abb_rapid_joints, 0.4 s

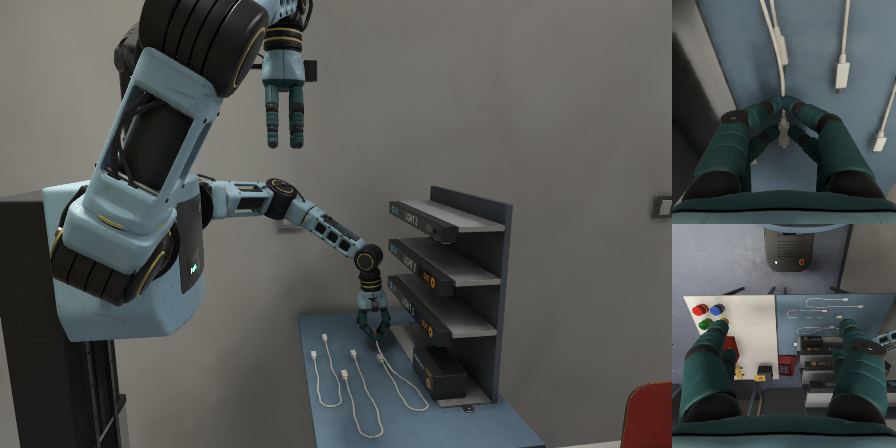R joints 150 22 -90 89 148 -110 -13, 281 -46 575, 0 0 -100, 0 100 0, 112, tips 19 -66 131, 19 66 131, -19 66 131, -19 -66 131. L joints 89 50 -120 80 92 -54 22, 531 330 48, 9 -1 -100, -99 14 -9, 0, tips 19 3 131, 19 -7 132, -19 -12 131, -19 11 130. Torso joints 802. Base. Camera 264 -735 564, 14 97 -18, 99 -14 0
T_ROB_R: MoveAbsJ [150.0,22.4,-90.4,88.7,147.7,-110.2,-12.7], vmax, fine, tool0;
T_ROB_R: g_MoveTo 111.7;
T_ROB_R: Set_thumb [18.6,-65.9,131.1];
T_ROB_R: Set_index [18.6,65.7,131.2];
T_ROB_R: Set_middle [-18.6,65.7,131.2];
T_ROB_R: Set_ring [-18.6,-65.7,131.2];
T_ROB_L: MoveAbsJ [88.8,50.3,-120.2,79.9,92.5,-54.2,22.0], vmax, fine, tool0;
T_ROB_L: g_MoveTo 0.0;
T_ROB_L: Set_thumb [18.5,3.3,131.3];
T_ROB_L: Set_index [18.6,-6.6,132.4];
T_ROB_L: Set_middle [-18.6,-11.5,130.6];
T_ROB_L: Set_ring [-18.6,11.3,130.1];
Set_torso [802.1];
Set_base [0.0,0.0,0.0];

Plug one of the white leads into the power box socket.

T_ROB_R: MoveAbsJ [150.0,22.4,-90.4,88.8,147.6,-110.2,-12.7], vmax, fine, tool0;
T_ROB_L: MoveAbsJ [93.5,52.5,-122.4,95.8,87.7,-58.5,16.3], vmax, fine, tool0;
T_ROB_L: Set_thumb [18.5,-18.9,117.9];
T_ROB_L: Set_index [18.6,26.9,109.6];
T_ROB_L: Set_middle [-18.6,18.5,112.8];
T_ROB_L: Set_ring [-18.6,-17.7,113.4];
Set_base [-0.2,0.0,0.0];
